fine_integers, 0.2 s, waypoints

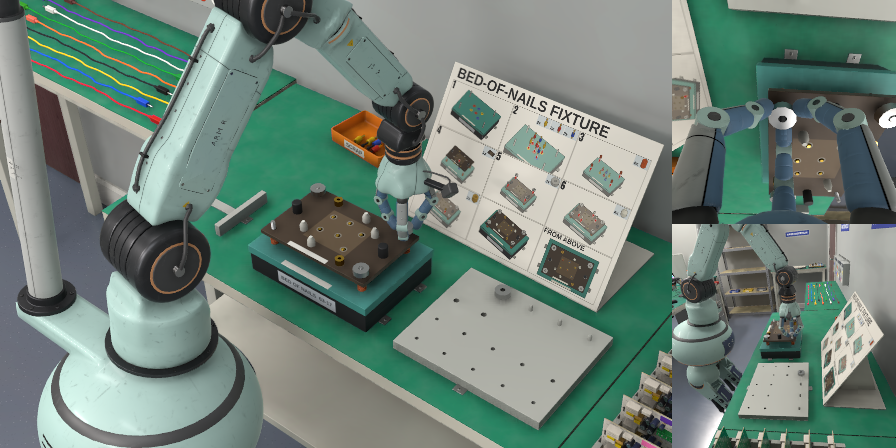R 418 -96 917, 0 0 -100, -89 45 0, 22, tips 0 -20 146, 16 9 146, -16 9 147. Base. Camera -673 -949 2081, 56 52 -64, 65 -76 -5
41837,-9554,91746,16499,-26708,26,2220,0,-2020,14612,1625,929,14634,-1606,893,14660,0,0,0

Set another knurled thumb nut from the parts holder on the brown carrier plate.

41999,-9589,91193,15865,-27085,19,766,0,-1421,14362,900,556,14303,-787,435,14310,-68,7,0
